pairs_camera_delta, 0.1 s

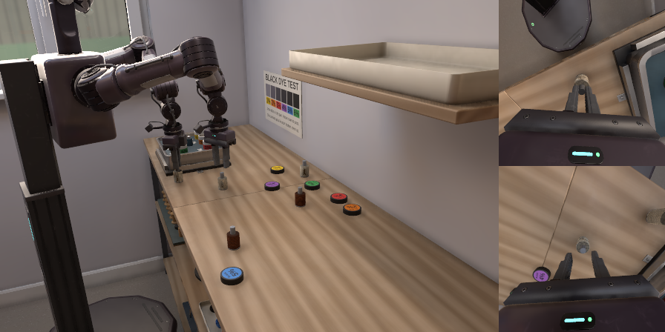R -97 -10 1505, 5 94 34, -76 -18 63, 36. L -269 -5 1590, 6 94 34, 19 -34 92, 12. Base. Camera 587, -6 -94 -33

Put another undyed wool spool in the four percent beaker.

R: position x=+0 y=+0 z=+0 rotation rx=-0.1 ry=+0.0 rz=-0.1 | L: position x=-2 y=-34 z=-2 rotation rx=-0.1 ry=-1.9 rz=-0.6 grip=-12 | base forward=+0 left=+0 turn_left=+0.0
